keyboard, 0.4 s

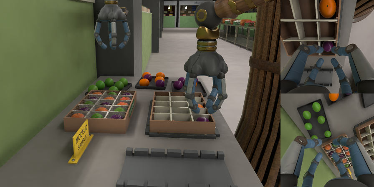R -128 127 1227, 0 100 0, 20 0 -98, 55, tips 0 -37 179, 37 0 179, 0 37 179, -37 0 179. L 202 280 802, 0 100 0, 77 0 64, 42, tips 0 31 179, 31 0 179, 0 -30 178, -30 0 179. Camera 1195, 0 28 96, 100 0 0

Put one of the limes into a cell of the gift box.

R> f35 s3 e15 x1 L> a24 r27 s75 z5 thumb 0 2 0 index 1 0 0 middle 0 -2 0 ring -3 0 0
